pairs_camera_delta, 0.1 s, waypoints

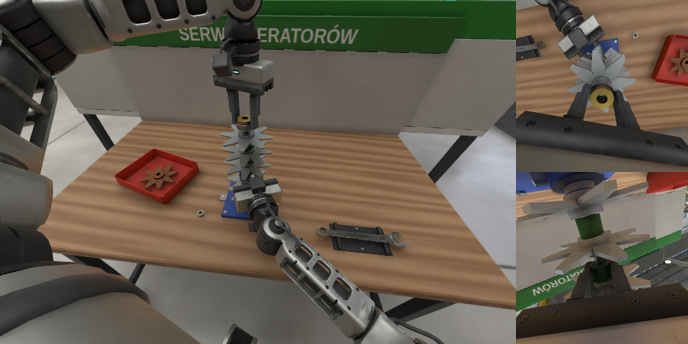R -29 -6 538, -28 -65 70, -96 19 -21, 26. L -29 -116 433, 0 73 68, -87 -34 36, 38. Base. Head 27 43. Camera 498, 0 -73 -68

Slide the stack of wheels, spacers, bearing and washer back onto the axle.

R: position x=+0 y=+13 z=+12 rotation rx=+0.0 ry=+0.2 rz=-0.7 grip=-10 | L: position x=+0 y=+14 z=+12 rotation rx=+0.1 ry=+0.1 rz=+0.0 grip=-38 | base forward=+0 left=+0 turn_left=+0.0 | head pan=-0.3 tilt=-0.3
